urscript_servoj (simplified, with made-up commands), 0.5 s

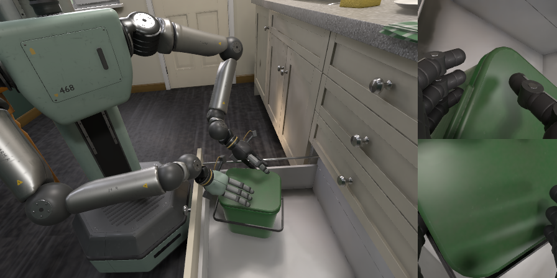R joints 35 2 -68 80 -40 -44 102, 448 232 202, 22 53 -81, 93 14 35, 121, tips 0 -70 145, 23 68 146, 0 68 147, -23 69 146. L joints 52 68 -123 114 47 -57 -144, 462 398 214, 74 27 -62, 65 -53 54, 44, tips 0 32 145, 23 -30 147, 0 -30 147, -23 -31 147. Torso joints 382. Camera 803 -139 810, -63 52 -57, 69 72 -10
right: servoj([0.6054, 0.0272, -1.1943, 1.3934, -0.7033, -0.7709, 1.7821])
right: rq_move(11)
right: set_thumb([0.000, -0.070, 0.145])
right: set_index([0.023, 0.068, 0.146])
right: set_middle([0.000, 0.068, 0.147])
right: set_ring([-0.023, 0.069, 0.146])
left: servoj([0.9066, 1.1838, -2.1470, 1.9896, 0.8182, -0.9895, -2.5184])
left: rq_move(166)
left: set_thumb([0.000, 0.032, 0.145])
left: set_index([0.023, -0.030, 0.147])
left: set_middle([0.000, -0.030, 0.147])
left: set_ring([-0.023, -0.031, 0.147])
set_torso([0.382])

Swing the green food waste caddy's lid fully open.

right: servoj([0.6006, 0.0397, -1.2519, 1.3863, -0.5997, -0.7683, 1.7256])
right: rq_move(14)
right: set_thumb([0.000, -0.068, 0.146])
right: set_ring([-0.023, 0.066, 0.148])
left: servoj([0.9122, 1.1850, -2.1403, 2.0004, 0.8075, -0.9977, -2.5183])
left: rq_move(167)
left: set_thumb([0.000, 0.031, 0.145])
left: set_index([0.023, -0.029, 0.147])
left: set_ring([-0.023, -0.027, 0.146])
set_torso([0.381])
